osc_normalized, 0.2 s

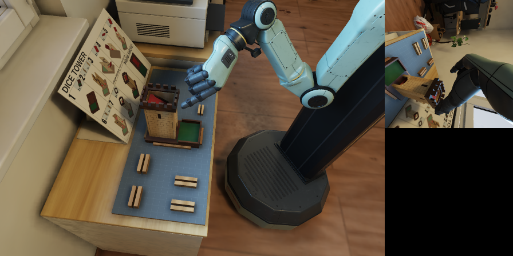R 512 -146 993, 64 -41 -65, 54 84 1, 76, tips 19 -8 148, 20 121 150, 8 53 89, -14 48 79. Base. Camera 735 295 1527, -26 -49 -83, -90 44 3

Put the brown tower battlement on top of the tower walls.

done
